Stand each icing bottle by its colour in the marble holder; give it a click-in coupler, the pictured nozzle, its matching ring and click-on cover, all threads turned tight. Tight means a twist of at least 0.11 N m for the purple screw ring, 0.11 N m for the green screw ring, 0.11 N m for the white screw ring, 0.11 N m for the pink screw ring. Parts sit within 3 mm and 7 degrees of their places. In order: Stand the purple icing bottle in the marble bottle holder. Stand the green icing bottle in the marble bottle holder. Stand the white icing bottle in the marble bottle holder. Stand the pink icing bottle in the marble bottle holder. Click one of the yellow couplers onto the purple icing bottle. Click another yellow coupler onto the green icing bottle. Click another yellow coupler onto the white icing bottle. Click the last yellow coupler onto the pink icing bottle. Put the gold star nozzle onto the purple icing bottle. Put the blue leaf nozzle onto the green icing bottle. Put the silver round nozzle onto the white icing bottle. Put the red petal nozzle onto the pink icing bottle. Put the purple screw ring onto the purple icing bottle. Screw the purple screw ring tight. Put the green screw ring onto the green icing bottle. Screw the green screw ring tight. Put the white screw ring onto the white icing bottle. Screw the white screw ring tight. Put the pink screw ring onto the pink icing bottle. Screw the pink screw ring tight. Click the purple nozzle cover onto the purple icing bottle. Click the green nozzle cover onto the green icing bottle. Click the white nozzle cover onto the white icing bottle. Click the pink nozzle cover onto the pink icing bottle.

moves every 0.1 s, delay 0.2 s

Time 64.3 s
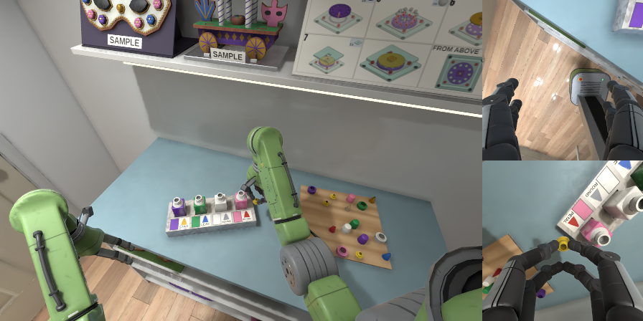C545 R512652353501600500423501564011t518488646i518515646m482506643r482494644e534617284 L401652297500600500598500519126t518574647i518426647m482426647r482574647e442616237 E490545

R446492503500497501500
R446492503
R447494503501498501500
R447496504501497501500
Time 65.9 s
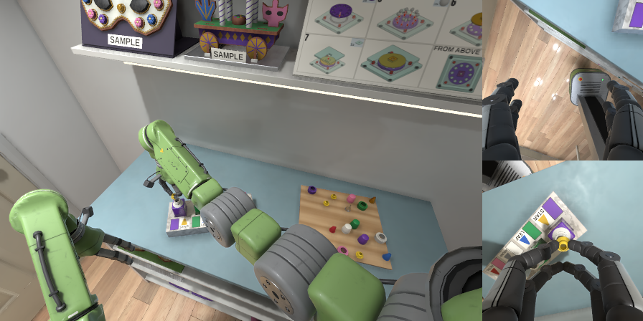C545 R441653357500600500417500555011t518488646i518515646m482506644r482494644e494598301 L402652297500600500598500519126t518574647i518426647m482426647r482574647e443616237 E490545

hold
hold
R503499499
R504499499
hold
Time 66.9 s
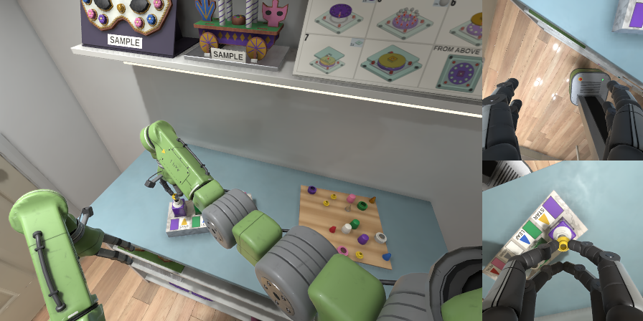C545 R441653357500600500417500555011t518488646i518515646m482506644r482494644e494600301 L402652297500600500598500519126t518574647i518426647m482426647r482574647e442616237 E490545

R502507499
R502507499
R502507499
R502508498
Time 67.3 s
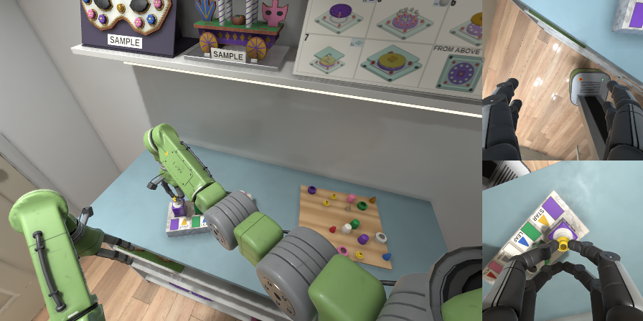C545 R442656357498600499417499555011t518488646i518515646m482506644r482494644e495601301 L402652297500600500598500519126t518574647i518426647m482426647r482574647e442616237 E490545

R502508498
R503512498499500500500
R503516498
R503518498
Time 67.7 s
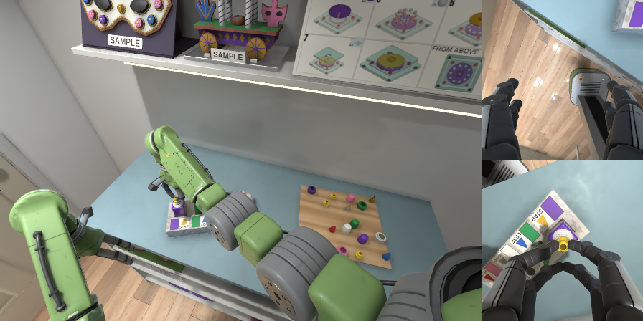C545 R441658358497600500417498555011t518489646i518515646m482506644r482494644e495602301 L401652297500600500598500519126t518574647i518426647m482426647r482574647e442616238 E490545

R503519498
hold
R503518498
R503513498
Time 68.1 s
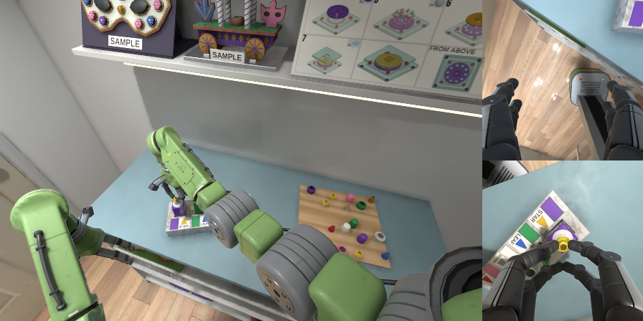C545 R441659358496600499417497555011t519489645i518515645m482506644r482494644e494601303 L401652298500600500598500519126t518574647i518426647m482426647r482574647e441617239 E490545

R503507498
R502502498
R502497499
R502494498
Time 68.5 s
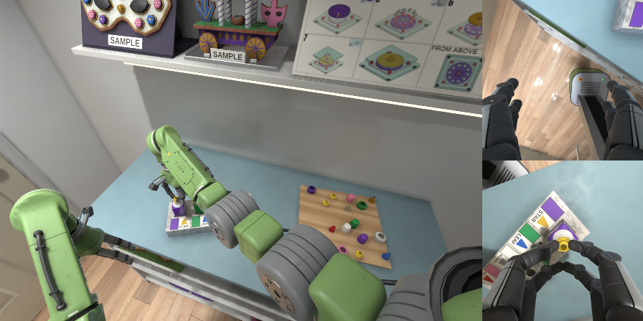C545 R441658358497600498417498555011t519489646i518516646m482506644r482494644e495601302 L401652298500600500598500519126t518574647i518426647m482426647r482574647e442616238 E490545

R502492498
R501492498
hold
hold
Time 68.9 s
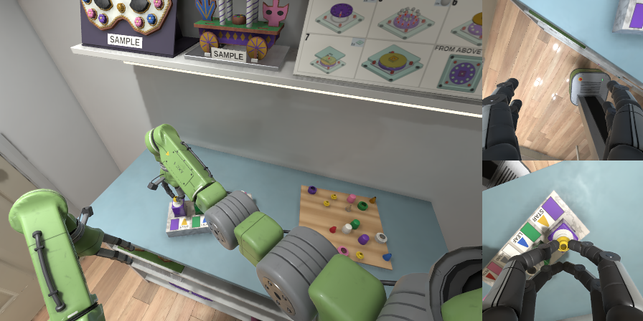C545 R442656357498600498417499555011t519489646i518515646m482506644r482494644e496601300 L402652297500600500598500519126t518574647i518426647m482426647r482574647e443616237 E490545

hold
R502503499
R502506499
R502504499
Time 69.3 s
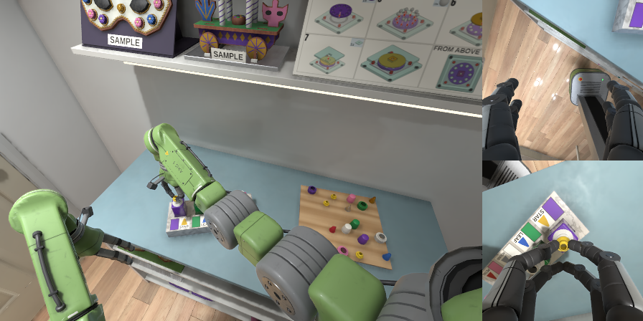C545 R442656357498600499417499555011t519489646i518515646m482506644r482494644e495601301 L402652297500600500598500519126t518574647i518426647m482426647r482574647e442616237 E490545

R502500499
R502500498
hold
hold
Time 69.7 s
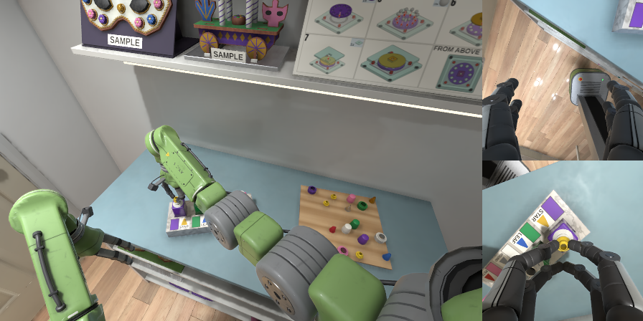C545 R442658357498600499417499555011t519489646i518515646m482506644r482494644e495601301 L402652297500600500598500519126t518574647i518426647m482426647r482574647e442616237 E490545

hold
R502500499
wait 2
Rt500504498i500493498m500497499r500503499
Rt500501500i500499500m500499500r500501500
Rt500499500i500501500m500501500r500499500
Rt500498500i500502500m500502500r500498500
Rt500497500i500503500m500502500r500498500
Rt500497500i500503500m500503500r500497500
Rt500491500i500508500m500510501r500490501
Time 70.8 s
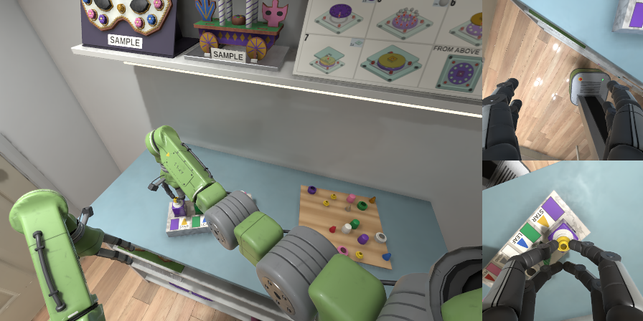C545 R442658357498600499417499555013t519488646i518516646m482507644r482493644e495601301 L402652297500600500598500519126t518574647i518426647m482426647r482574647e442616237 E490545

Rt500490500m500511502r500489502
Rt500493500i500503500m500510502r500490502
Rt500499500i500499500r500494501
R502494499m500503501r500496501
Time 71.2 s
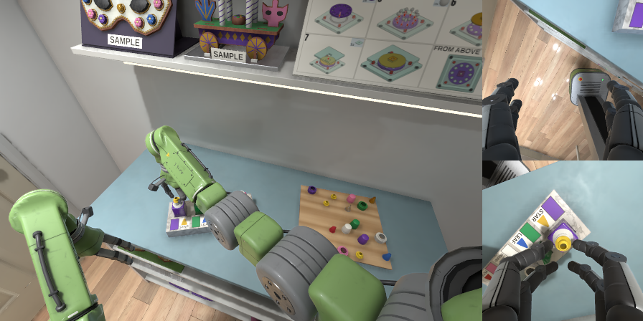C545 R442658357498600499417499555030t519478646i518524646m482517645r482483645e495601301 L402652297500600500598500519126t518574647i518426647m482426647r482574647e442616237 E490545

R502484499
R509476497501501499500m500502500
R520474494501503498500m500501500
R534482490500506498500
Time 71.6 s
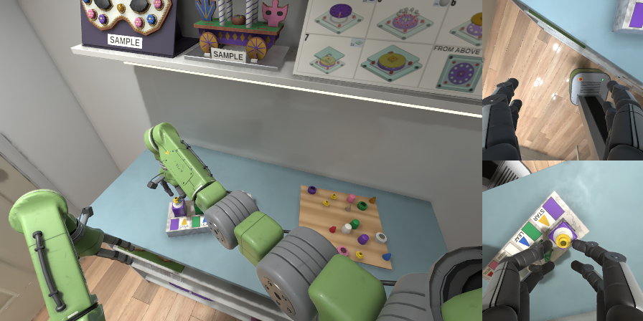C545 R442655357498600499417499555028t519478646i518522646m482521646r482479646e495601301 L402652297500600500598500519126t518574647i518426647m482426647r482574647e442616237 E490545

R546494487500509499500
R554503484500510499500
R556506484499511499500
R556507484499511499500
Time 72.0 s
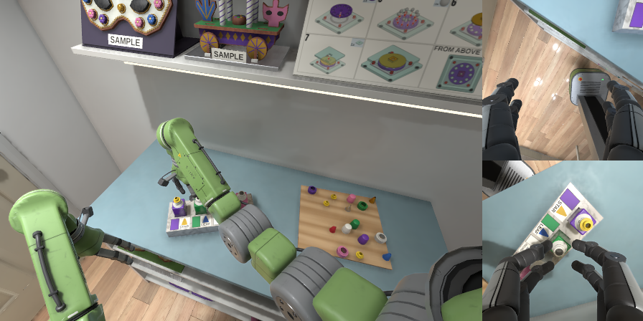C545 R457648353499600501423499563028t519478646i518522646m482522646r482478647e503610297 L402652297500600500598500519126t518574647i518426647m482426647r482574647e443616237 E490545

R556508484499511499500
R556510485499512499500
R555513485499512499500
R554515485499512499500
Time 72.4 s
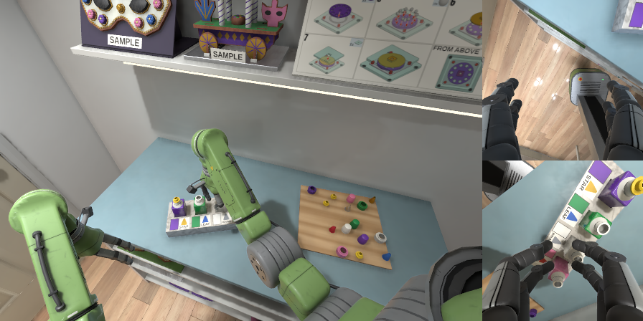C545 R480651347499600501434499575028t519478646i518522646m482522646r482478647e518617288 L401652297500600500598500519126t518574647i518426647m482426647r482574647e442616237 E490545

R554516485499512499500
R554516485499512499500
R554516485500512499500
R554516485500512499500
